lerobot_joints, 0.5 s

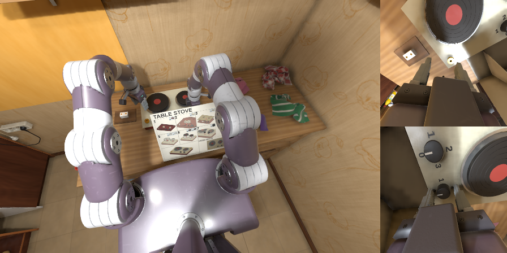R joints -4 46 27 76 0 32 -86, 505 -158 75, -1 0 -100, 100 0 -1, 50. L joints -6 49 4 82 0 44 -39, 547 135 167, 1 0 -100, -71 -70 -1, 60. Torso joints 767. Base. Camera 8 -15 824, 46 -11 -88, -23 -97 0
{"right_j1.pos": -4.0, "right_j2.pos": 45.7, "right_j3.pos": 27.4, "right_j4.pos": 75.8, "right_j5.pos": 0.3, "right_j6.pos": 31.5, "right_j7.pos": -86.0, "right_grip.pos": 53, "left_j1.pos": -6.3, "left_j2.pos": 49.3, "left_j3.pos": 4.4, "left_j4.pos": 81.6, "left_j5.pos": 0.2, "left_j6.pos": 43.9, "left_j7.pos": -39.0, "left_grip.pos": 64, "t1.pos": 766.9, "forward.pos": 0.0, "left.pos": 0.0, "turn_left.pos": 0.0}

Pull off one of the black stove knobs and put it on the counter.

{"right_j1.pos": -4.0, "right_j2.pos": 46.1, "right_j3.pos": 27.5, "right_j4.pos": 75.5, "right_j5.pos": 0.3, "right_j6.pos": 31.2, "right_j7.pos": -86.0, "right_grip.pos": 11, "left_j1.pos": -6.3, "left_j2.pos": 49.3, "left_j3.pos": 4.4, "left_j4.pos": 81.5, "left_j5.pos": 0.2, "left_j6.pos": 43.9, "left_j7.pos": -39.0, "left_grip.pos": 64, "t1.pos": 766.9, "forward.pos": 0.1, "left.pos": -0.2, "turn_left.pos": 0.0}
